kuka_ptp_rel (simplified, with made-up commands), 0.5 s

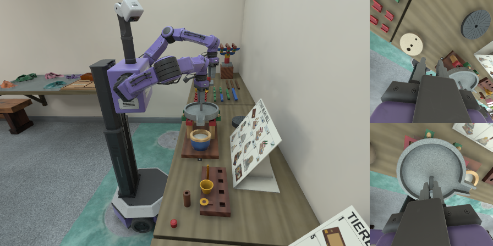R joints 122 37 69 110 -38 -97 74, 459 -104 1008, 0 0 -100, 38 -93 1, 12. L joints 140 23 43 84 -14 -94 87, 556 157 1082, 0 0 -100, 37 -93 0, 30. Torso joints 725. Base. Camera 359 -1159 1434, 0 88 -47, 100 -2 -4

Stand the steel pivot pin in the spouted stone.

R: PTP_REL {A1 -2.55, A2 0.06, A3 -1.20, A4 -0.12, A5 -3.61, A6 2.55, A7 -1.21}
R: GRIP(0.0)
L: PTP_REL {A1 -0.63, A2 -0.43, A3 0.04, A4 -1.01, A5 0.23, A6 -0.30, A7 -0.25}
